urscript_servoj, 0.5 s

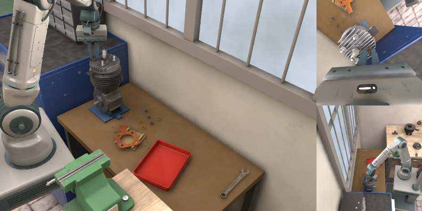R joints 10 16 50 112 -13 59 164, 416 229 278, -1 1 -100, -88 47 1, 12. Torso joints 502. Base. Camera -38 -881 943, 45 65 -61, 83 -56 2
servoj([0.1825, 0.2717, 0.8712, 1.9515, -0.2310, 1.0232, 2.8544])
rq_move(228)
set_torso([0.502])
set_base([0.000, 0.000, 0.0000])

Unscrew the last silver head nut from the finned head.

servoj([0.3600, 0.3565, 1.1154, 1.9514, -0.3574, 1.0586, 1.8659])
rq_move(255)
set_base([0.000, 0.000, -0.0003])
